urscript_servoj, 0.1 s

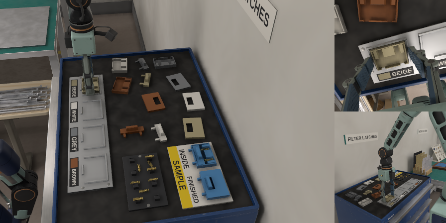R joints -25 19 -14 125 8 36 5, 400 80 33, -1 0 -100, 0 -100 0, 80. Torso joints 434. Camera 454 -837 716, 15 73 -67, 98 -18 2
servoj([-0.4286, 0.3402, -0.2453, 2.1890, 0.1447, 0.6360, 0.0799])
rq_move(106)
set_torso([0.434])

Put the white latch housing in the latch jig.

servoj([-0.4354, 0.3169, -0.2505, 2.1811, 0.1331, 0.6655, 0.0918])
